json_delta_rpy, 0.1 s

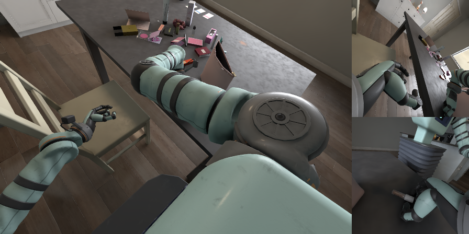R 357 -430 -2, -45 -26 -85, -50 86 0, 14, tips 15 21 90, 14 58 91, 6 37 58. L 469 -142 71, -21 -97 -8, -88 15 45, 25, tips 13 -14 91, 13 -66 92, 5 -36 62. Camera 139 -53 541, 30 -44 -85, -69 -72 13

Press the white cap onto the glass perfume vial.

{"right": {"position": {"x": 0.2, "y": 0.7, "z": 2.8}, "grip": 0.35, "thumb": {"thumb_x": -2.0, "thumb_y": -6.5, "thumb_z": -0.7}, "index": {"index_x": -1.2, "index_y": 6.6, "index_z": -0.8}}}
